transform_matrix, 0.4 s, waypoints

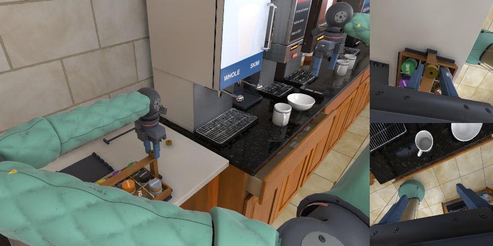R 508 -539 329, 0 0 -100, 0 -100 0, 110. L 680 183 132, 0 0 -100, -98 -21 0, 36. Base. Camera 6 503 717, 70 -48 -53, -58 -82 -2
right matrix: 1.000 0.000 -0.002 0.508 0.000 -1.000 0.001 -0.539 -0.002 -0.001 -1.000 0.329; gripper: 0.110
left matrix: 0.207 -0.978 0.000 0.680 -0.978 -0.207 0.002 0.183 -0.002 0.000 -1.000 0.132; gripper: 0.036
base: 0.000 0.000 0.000

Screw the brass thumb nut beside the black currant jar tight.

right matrix: 1.000 0.000 -0.002 0.509 0.000 -1.000 0.000 -0.539 -0.002 0.000 -1.000 0.328
left matrix: -0.211 -0.978 -0.001 0.680 -0.978 0.211 0.004 0.183 -0.003 0.002 -1.000 0.131; gripper: 0.003
